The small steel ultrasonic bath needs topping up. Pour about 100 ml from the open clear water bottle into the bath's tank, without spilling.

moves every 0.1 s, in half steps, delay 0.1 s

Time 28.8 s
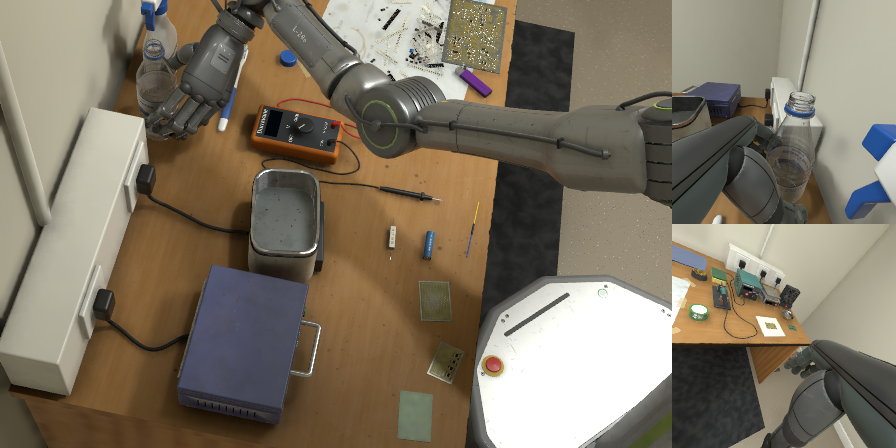C560 R695803637500600500442500582114t518487647i525624648m505625649r485625645l467623622e767783562 L464828490435576499502503600082t518494648i525394649m505394649r485394644l467392629e557784455

L585470496503504514500
L587470493504504517500t500502500i500498500m500498500r500498500l500498499
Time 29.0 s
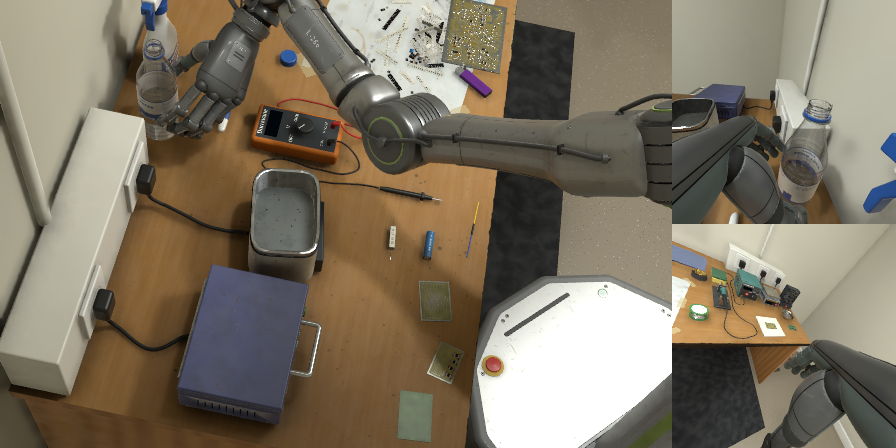C560 R695803637500600500442500582114t518487647i525624648m505625649r485625645l467623622e767783562 L471825490434575499502503600085t518496648i525393649m505393649r485392644l467390629e560790452

L583472494504504517500t500501500i500499500m500499500r500499500l500499500
L567476496503502514500t500504500i500497500m500497500r500496500l500497499
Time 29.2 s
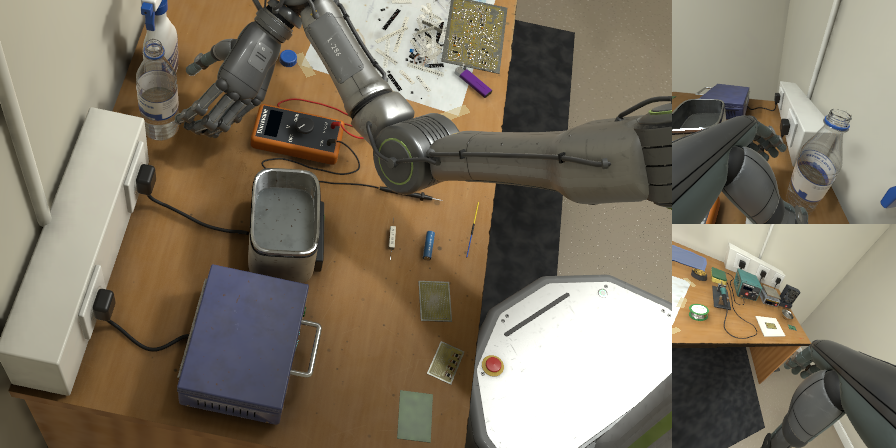C560 R695803637500600500442500582114t518487647i525624648m505625649r485625645l467623622e767783562 L478823490430572501504502600086t518496648i525392649m505392649r485392644l467390629e566797448

L549482496t500504500i500496500m500496500r500496500l500497499
L528490497501500504500i500497500
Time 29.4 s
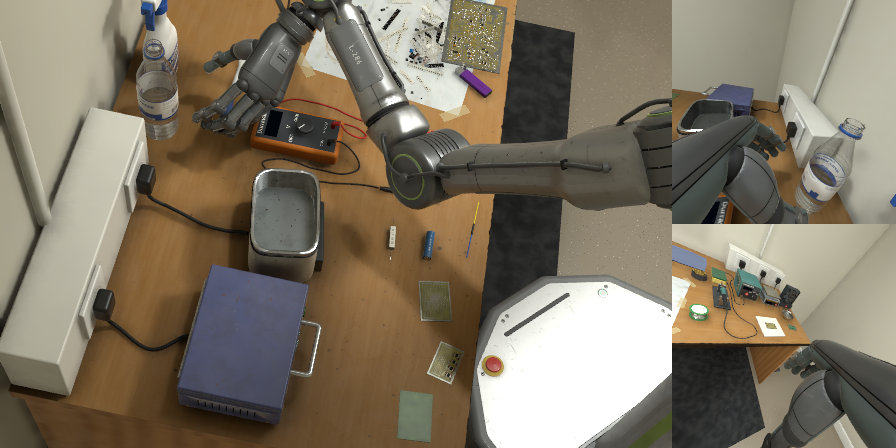C560 R695803637500600500442500582114t518487647i525624648m505625649r485625645l467623622e767784562 L485820490427568503505500600088t518497648i525391649m505391649r485391644l467389628e571802446

hold
hold
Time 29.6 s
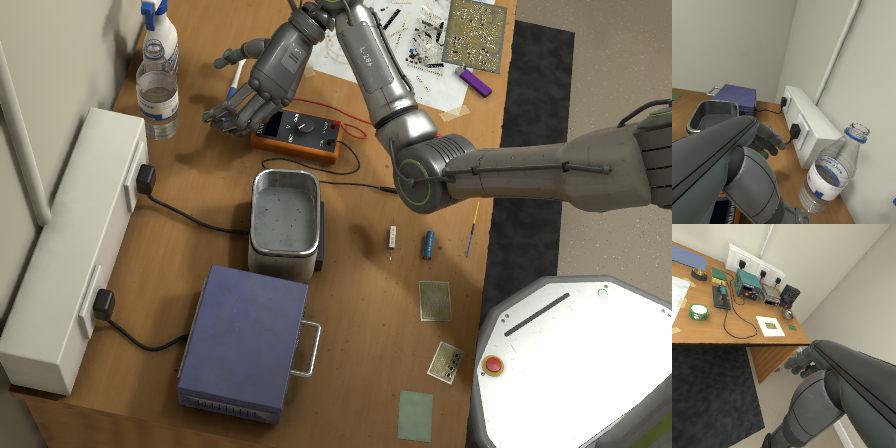C560 R695803637500600500442500582114t518487647i525624648m505625649r485625645l467623622e767784562 L488819490426567503505500600094t518500648i525388649m505388649r485388644l467387627e573804446

hold
hold
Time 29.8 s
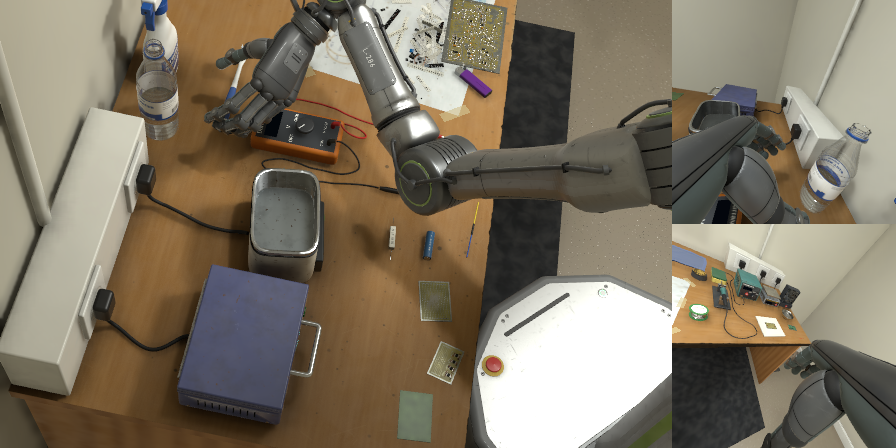C560 R695803637500600500442500582114t518487647i525624648m505625649r485625645l467623622e767784562 L489819490426567503505500600095t518500648i525388649m505388649r485387644l467386627e573804446

hold
hold
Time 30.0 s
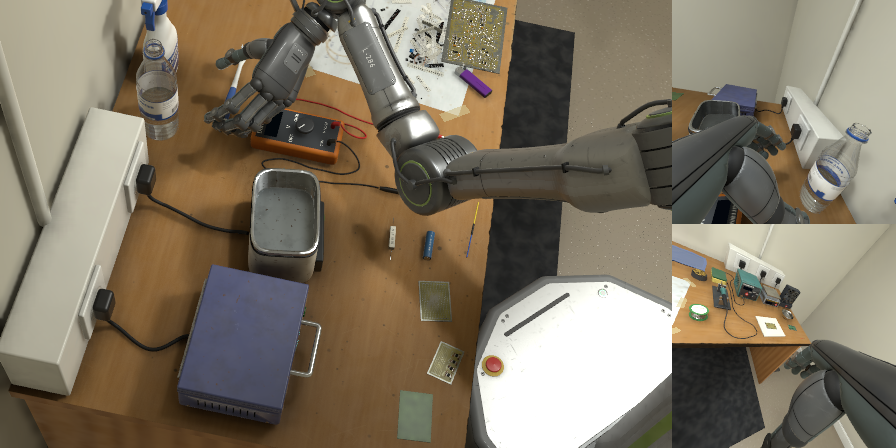C560 R695803637500600500442500582114t518487647i525624648m505625649r485625645l467623622e767784562 L489819490426567503505500600095t518500648i525388649m505388649r485387644l467386627e573804446

hold
hold
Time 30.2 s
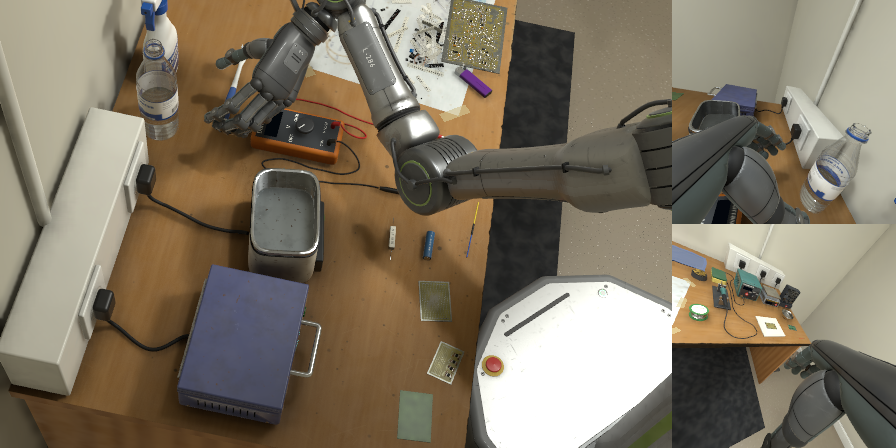C560 R695803637500600500442500582114t518487647i525624648m505625649r485625645l467623622e767784562 L489819490426567503505500600095t518500648i525388649m505388649r485387644l467386627e573804446

hold
hold
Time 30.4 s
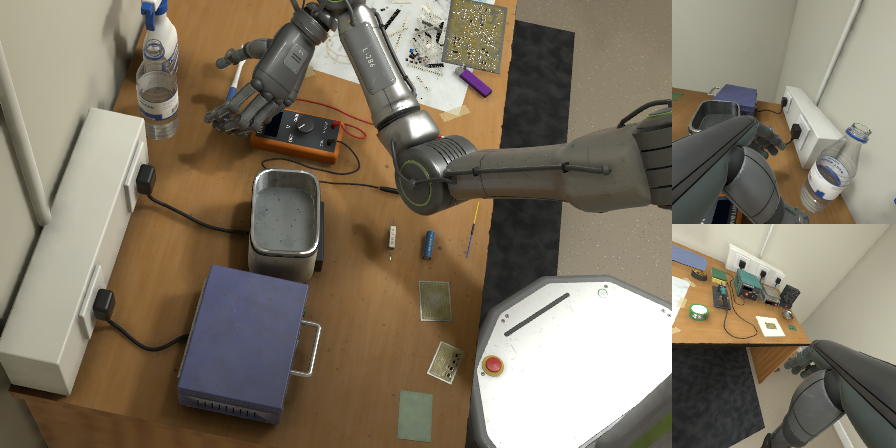C560 R695803637500600500442500582114t518487647i525624648m505625649r485625645l467623622e767784562 L489819490426567503505500600095t518500648i525388649m505388649r485387644l467386627e573804446

hold
hold
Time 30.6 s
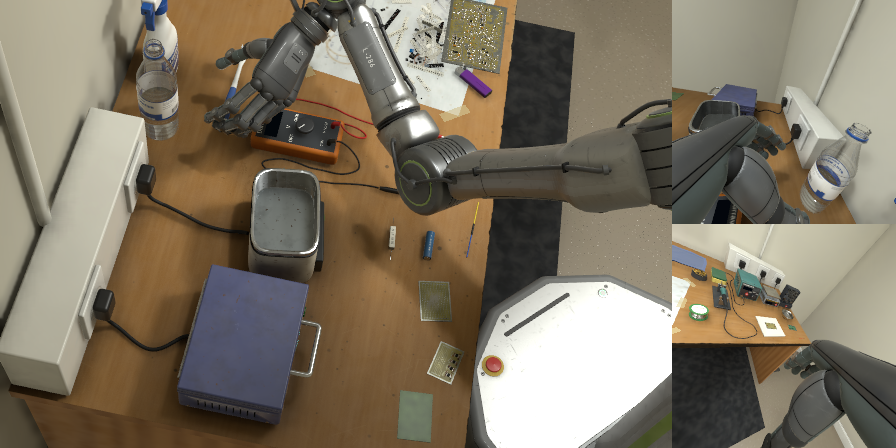C560 R695803637500600500442500582114t518487647i525624648m505625649r485625645l467623622e767784562 L489819490426567503505500600095t518500648i525388649m505388649r485387644l467386627e573804446

hold
hold
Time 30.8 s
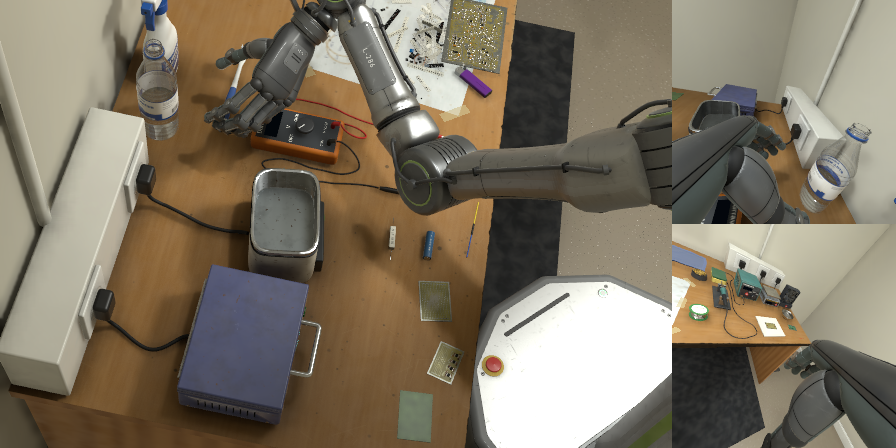C560 R695803637500600500442500582114t518487647i525624648m505625649r485625645l467623622e767784562 L489819490426567503505500600095t518500648i525388649m505388649r485387644l467386627e573804446

hold
hold
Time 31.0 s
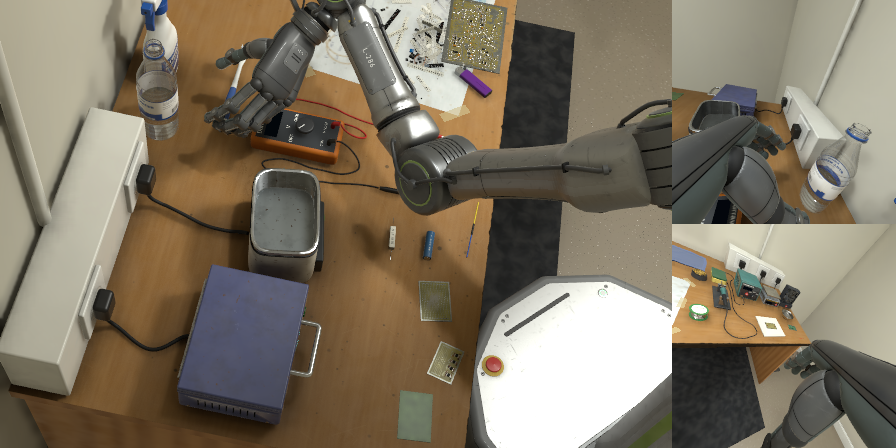C560 R695803637500600500442500582114t518487647i525624648m505625649r485625645l467623622e767784562 L489819490426567503505500600095t518500648i525388649m505388649r485387644l467386627e573804446

done
